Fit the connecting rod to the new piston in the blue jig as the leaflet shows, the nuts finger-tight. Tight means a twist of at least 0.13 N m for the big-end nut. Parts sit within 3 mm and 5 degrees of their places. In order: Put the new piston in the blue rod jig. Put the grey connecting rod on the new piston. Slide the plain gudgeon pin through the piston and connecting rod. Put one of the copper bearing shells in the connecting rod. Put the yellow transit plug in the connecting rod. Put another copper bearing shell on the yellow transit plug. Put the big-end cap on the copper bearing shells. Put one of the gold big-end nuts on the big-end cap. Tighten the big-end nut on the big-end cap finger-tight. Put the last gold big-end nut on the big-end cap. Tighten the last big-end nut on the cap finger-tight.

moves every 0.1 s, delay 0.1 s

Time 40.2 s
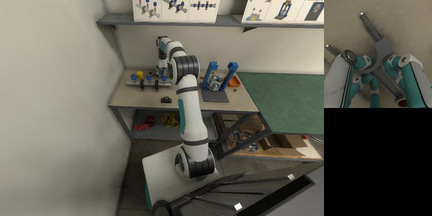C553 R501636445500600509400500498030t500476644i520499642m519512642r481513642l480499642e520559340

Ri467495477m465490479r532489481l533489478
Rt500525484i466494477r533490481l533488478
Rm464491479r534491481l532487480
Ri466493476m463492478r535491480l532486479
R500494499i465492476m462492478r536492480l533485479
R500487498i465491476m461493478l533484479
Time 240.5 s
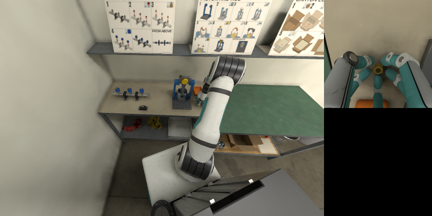C553 R586687406500600500439500580031t500477646i522493647m514519647r486519647l478493647e557557335

Rt500505500i494502500m497496500r503496500l506502500
Rt500505500i495502499m497495499r504495499l506502499
Rt500501499i496501498m498497498r502497498l504502498
Rt500504497i492503495m495493495r505493495l508503495
Rt500507495i487504492m492490493r508490493l513504492
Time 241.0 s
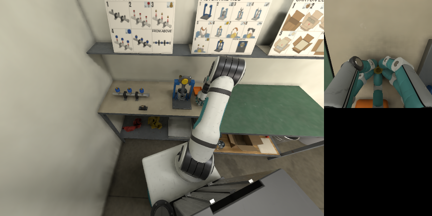C553 R586687406500600500439500580015t500484647i514495647m509512647r491513647l485495648e557557335

Rt500508496
Rl512505493
Rr507490494
hold
Rr506489493
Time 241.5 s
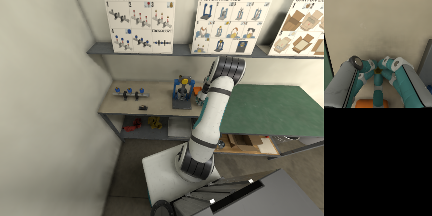C553 R586687406500600500439500580013t500486646i513496646m509512646r491513647l486495647e557557335

R499495499
R499488499
R500480499
R500473498500500501500
R497466491498496502500
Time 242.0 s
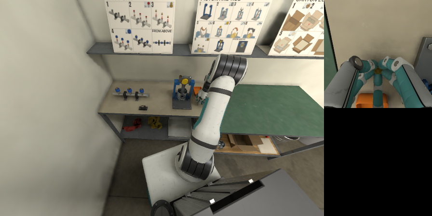C553 R586681406500600500439500580013t500486646i513496646m509512646r491512646l486495647e557555333

R492457480495491502500
R486454471493486503500
R481456466491482505500
R477459465490478507500
R473460466490474508500
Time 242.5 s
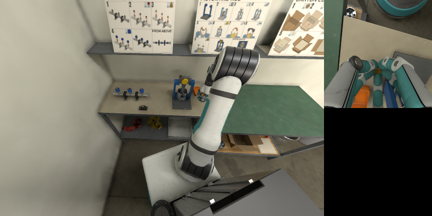C553 R578657391494599487420504560013t500486646i513496646m509512646r491512646l486495647e550542319

R472461470491471509500
R472461476491469510500
R474463486494468510500
R476465498498468509500
R479468512502468508500
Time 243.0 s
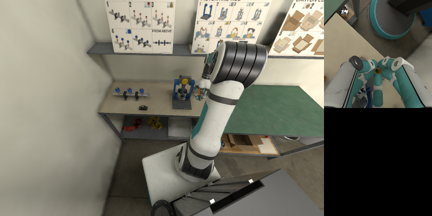C553 R565639381491596472401495513013t500486646i513496646m509512646r491512646l486495647e544536311

R483472526507468506500
R485474537510468505500
R487475544511469504500l512506492
R488476549511471503500
R490479551511473502500
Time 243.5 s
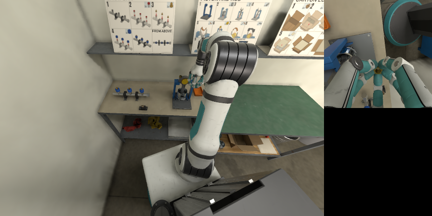C553 R556625400496598482412489454013t500486646i513496646m509512646r491512646l486495647e541536313

R494486552511476501500
R498496553512481500500
R501502542510488499500
R501502520505495499500
R501500503502499500500
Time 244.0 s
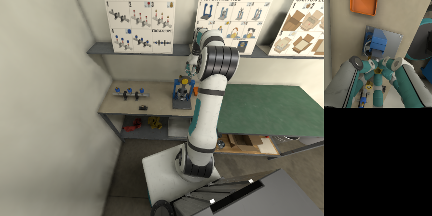C553 R554621425500600499433499426013t500486646i513496646m509512646r491512646l486495646e540544325

hold
hold
hold
hold
R501501499501500500500
R501504499501500499500
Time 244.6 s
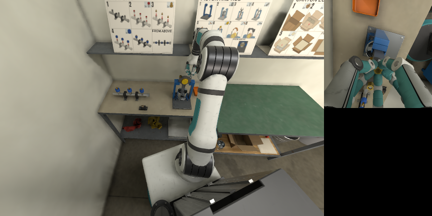C553 R554621425500600500433500426013t500486646i513496646m509512646r491512646l486495646e540544325

R501505499
R500505499
R500504499
R500504499i489505494m492492494r506489493l512506493
R500505499
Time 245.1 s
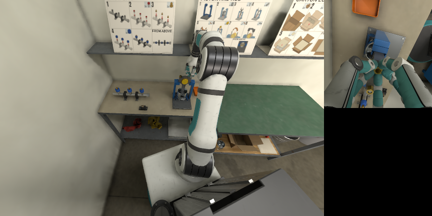C553 R555624425500600501433501426013t500486646i513496646m509512646r491512646l486495646e540544325

hold
hold
R500499499
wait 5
R500499499500521500500
R500500499500543500500
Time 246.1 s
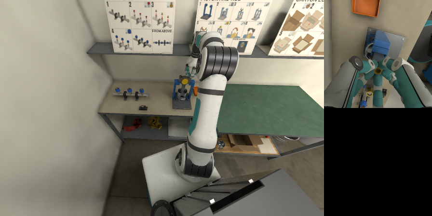C553 R555625425501600501431501428013t500486646i513496647m509512646r491512646l486495646e540544326

R500500499500551501500
R500499499500552501500
R500499499500552500500
R500500499500552500500
R500500499500552500500
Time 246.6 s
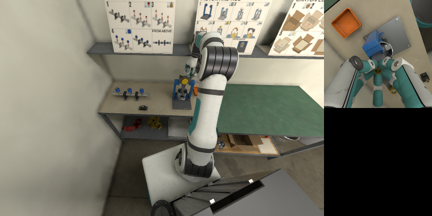C553 R555625425500600500401500514013t500486646i513496647m509512646r491512646l486495646e540544326

R500499499500553500500
R500499499500553500500
R500500499500552500500
R500500499500552500500
R500499499500552500500
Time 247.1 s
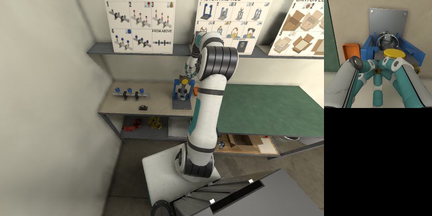C553 R555625425500600500456500590013t500486646i513496646m508512646r491512646l486495646e540544326

R500499499500552500500
R500500499500552500500
R500500499500552500500
R500499499500552500500
R500499499501552500500
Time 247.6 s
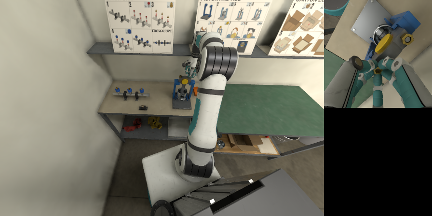C553 R555625425500600499549501587013t500486646i513496646m508512646r491512646l486495647e540545326

R500500499501552500500
R500500499500548500500
R501499499500529500500
hold
hold
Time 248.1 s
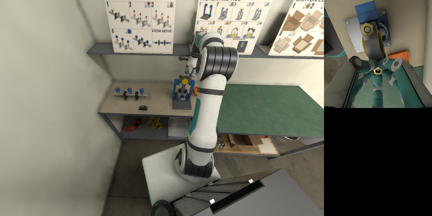C553 R555625425500600500595500532013t500486646i513496646m508512646r491512646l486495647e540544326

R500499499500500500500i489503493l511506493
hold
Rt500505498i492502496m494494496r505492496l508504496
R500499499500499500500t500501499i498501499m498498499r501498499l503501499
R500499499500497500500t500499500i501500500m500501500r500501500l500499500
R500499499500493500500m500501500l500500499
R500499499500486500500t500499500i501500500m501501500r500500499l499500500
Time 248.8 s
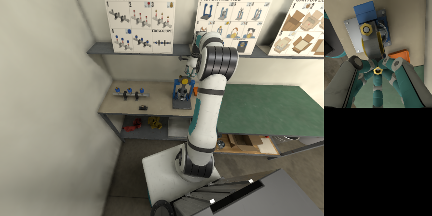C553 R555625425500600500594500534016t500484646i515495647m509513647r490514647l485494647e540545326

R500499499500470500500r499501500
R501499499500455500500t500497500i503499500m502502500r498503500l497500500
R501499499500449501500t500497499l497500499
R500499499500448501500r499501500
R500499499500448500500t500499500i502499500m501501500l498499500
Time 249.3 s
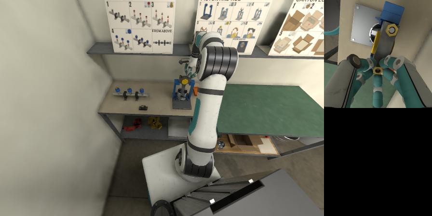C553 R555625425500600500558500581021t500482646i517495647m511515647r488516647l482494647e540545326

R500499499501448500500i502499500m501501500
R500499499500448500500t500499501
R500499499500449500500r500501500
R500499499500449500500
R500499499500448500500
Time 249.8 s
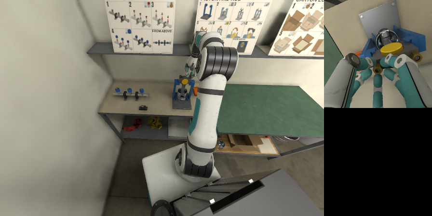C553 R555625425500600500467500594024t500480646i519494647m512516647r488516647l481494647e540545326

R500499499500448500500
R500499499500448500500
R501499499500448500500
R501499498500448500500
R500499498500448500500
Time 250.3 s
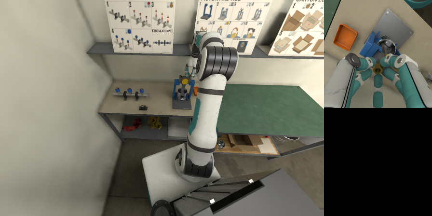C553 R555625425500600500401500517024t500480646i519494647m512516647r488517647l481494647e540545326

R500499499501448500500
R500499499501448500500
R500499499500449500500
R500499499500464500500
R500500499500484500500
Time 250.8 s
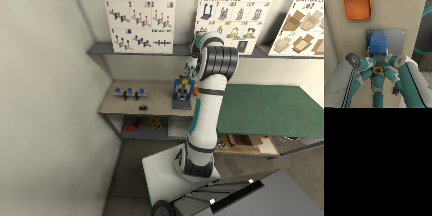C553 R555625425500600500428500431024t500480646i519494647m512516647r488517647l481494647e540544326

hold
hold
R501499499500503500500i499500500m499499500r500499500l501500500
R501499499500505500500t500504500i496501500m497496500r502496500l504501500
R501499499500507500500i495501500r503496500l505502500
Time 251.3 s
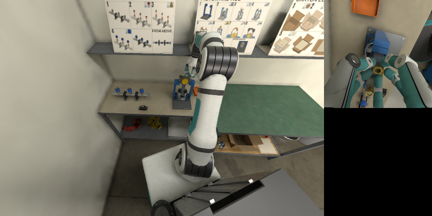C553 R555625425500600500432500427024t500480646i519494647m512516647r488517647l481494647e540544326

R500499499500511500500t500505500i495502500m497495500r503496500l505502500
R500499499500527500500t500504501i495502500m497496500r503496500l505502500
R500500499500543500500t500501500i498501499m498498499r501498499l502501499
R500500499500550500500t500504497i494502496m495495495r503495496l507501496
R500500499500552500500t500507495i490503493m493491493r506491494l511502493
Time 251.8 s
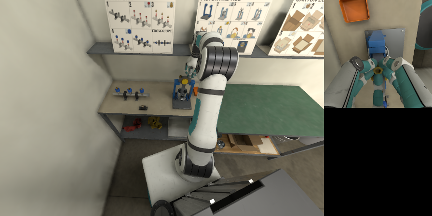C553 R555625425500600500405500468015t500484647i515495647m509512648r491513647l485496647e540544326

R500499499500552500500t500508494i488504492m492490492r507490493l513502492
R500499499501552500500t500508495i489503493m492491493l512502493
R500498499501552500500t500508496i489503494r505491494
R501498499500552500500l512501494
R501498499500552500500m492492494
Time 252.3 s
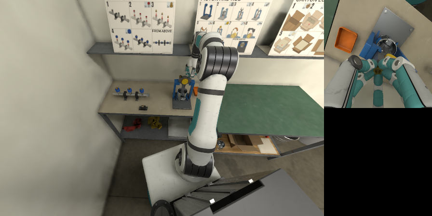C553 R555625425500600500420500560013t500484646i514495646m509511646r492512646l486496646e540544326

R501498499500552500500
R500498499500552500500
R500498499500552500500
R501498499500552500500
R501498499500552500500
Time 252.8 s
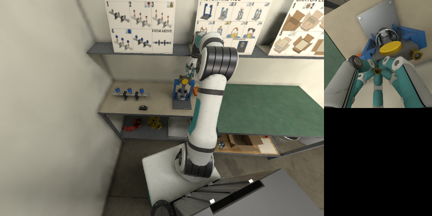C553 R555625425500600500494500600013t500484646i514495646m508511646r492512646l486496646e540544326

R500498499501552500500
R500498498501552500500
R500498498500552500500
R500498499500552500500r505491495l513500493
R500498499500539500500
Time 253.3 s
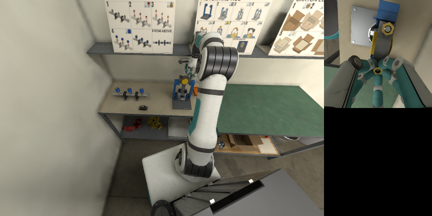C553 R555626425500600500584500554013t500484646i514495646m508511646r492512646l486496646e540545326

R500498499501518500500
hold
R500498499500500500500
hold
Ri490502495m493492495r505492495l512501494
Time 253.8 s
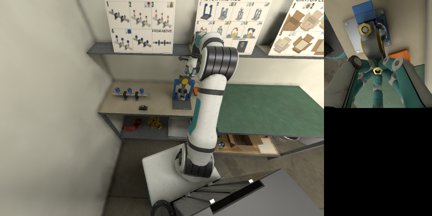C553 R555626425500600500595500531013t500484646i514496646m508511646r491511646l486495646e540545326

Rt500504498i495501498m497496498r502496498l506500497
R500497499501498500500t500499500i500501500m500500499r501500500l501500500
R500497499500495500500i501500500m500501500r500501500l499500500
R500498498500491500500m500501500r500501500
R500499499500478500500t500500499i501499499m501501499r499501499l499500499
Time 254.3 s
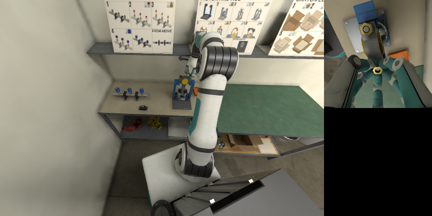C553 R555625425500600500593500536016t500483647i516496647m509513647r491513647l484495647e540544326

R500499499500462500500t500498499i501499499m501501499l499499499
R500500499500452500500t500497500i502498500m502502500r498502500l497499500
R500500498500448500500t500498500i502499500m502502500l498499500
R500499498500448500500m501501500r499501500
R500499499500448500500m501501500r499501500l499500500
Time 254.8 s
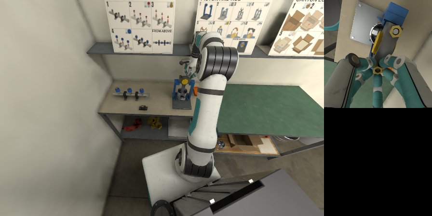C553 R555625425500600500551500586021t500480646i518494646m510515646r489514646l482494646e540544326

R500499499500448500500i501500500r499502500
R500499499499448500500l499500500
R501499499499448500500m501501500
R500499499500448500500
R500499499500448500500t500499501
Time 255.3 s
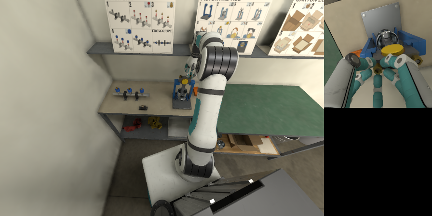C553 R555625425500600499458501591024t500480646i519494646m511516646r488516646l481494646e540545326

R500499499500448500500
R500499499500448500500
R500499499500448500500
R500499499500448500500
R500499499500448500500
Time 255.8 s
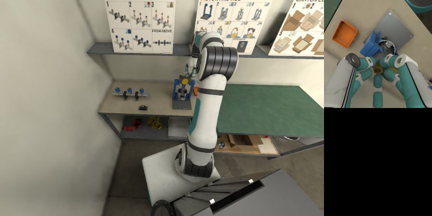C553 R555625425500600500400500507025t500479647i519494646m512516646r488516646l481494646e540545326

R501499499500448500500
R501499499500448500500
R500499499500454500500
R500499499500474500500
R500499499500492500500
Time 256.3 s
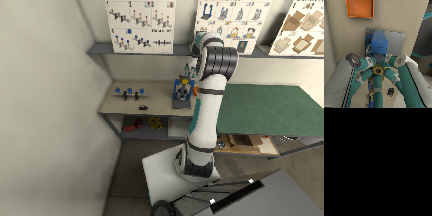C553 R555625425501600500428500431025t500479647i519494646m512516646r488516646l481494646e540545326

hold
hold
R500499498501502501500t500503500i499500501m499499501r501499501l501501501
R500499498501505501500t500505500i496501501m498497501r503497501l504501501
R501499499501507501500t500506500m497496500r503496500
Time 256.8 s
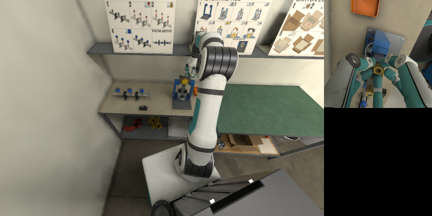C553 R555625425500600500432500426024t500480647i519494646m512516646r488516647l481494646e540544326

R500500499500511500500t500506500i494502500m497495500r504495500l506502500
R500500499500527500500t500501499i498501499m499498499r501498499l502501499
R500500499500543500500t500503497i494502496m496495496r504495496l506502496
R500500499500550500500t500507496i490504494m493492494r506491494l510503494
R500499499500552500500t500509495i488505493m492490493r507490493l511503493
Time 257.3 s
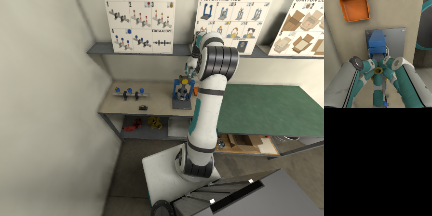C553 R555625425500600501405500468015t500485646i514495647m510513646r491512646l486496646e540544326

R500498499500552500500t500508496
R500498499500552500500l510503494
R500498499500552500500
R500498499500552500500l510502495
R500498499501552500500
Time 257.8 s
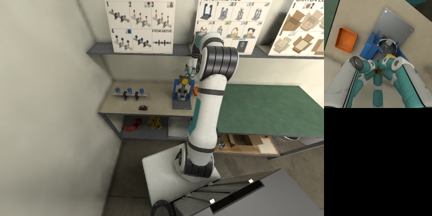C553 R555626425500600500414500551014t500486646i514495646m509513646r491512646l487496646e540544326

R500498499501552500500
R500498499500552500500
R500498499500552500500
R500498499500552500500
R500498499500552500500
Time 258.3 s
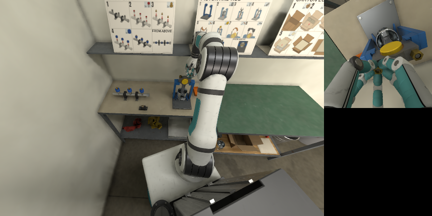C553 R555626425501600500503500600014t500486646i514495646m509513646r491512646l487495646e540544326

R500498499500552500500
R500498499500552500500
R501498499500552500500
R501498499501552500500i490506493m492490493r508492494
R500498499501539500500
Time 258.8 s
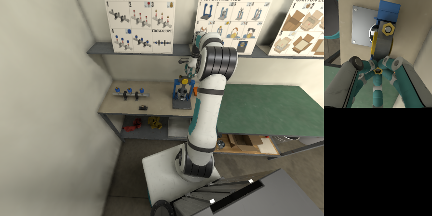C553 R555626425500600499584500554014t500486646i514495646m509513646r491512646l487495646e540545326

R500498499500518500500
hold
Rt500505497i493505496m494493495r505495496l506501497
hold
Rr506495496
R501498499t500505498
R501497499
